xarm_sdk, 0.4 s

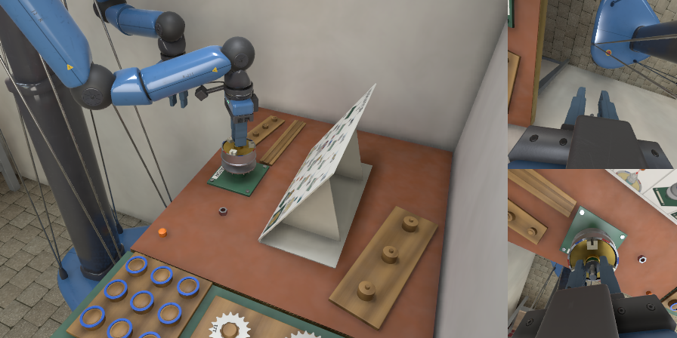R 455 6 126, 0 0 -100, 57 -82 0, 25. L 215 144 115, 0 0 -100, -100 -4 0, 24. Base. Camera 752 -804 704, -24 75 -62, 95 31 1
right.set_servo_cartesian([455.4, 6.5, 126.3, -179.9, 0.1, 34.5])
right.set_gripper_position(225)
left.set_servo_cartesian([215.5, 144.4, 115.4, 179.8, -0.1, -87.9])
left.set_gripper_position(216)
base.move(0.0, 0.0, 0.0)

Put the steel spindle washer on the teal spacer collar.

right.set_servo_cartesian([455.7, 6.5, 126.0, -179.9, 0.0, 34.5])
right.set_gripper_position(343)
left.set_servo_cartesian([215.7, 144.3, 115.3, 179.8, -0.1, -87.9])
base.move(-0.1, 0.0, 0.0)
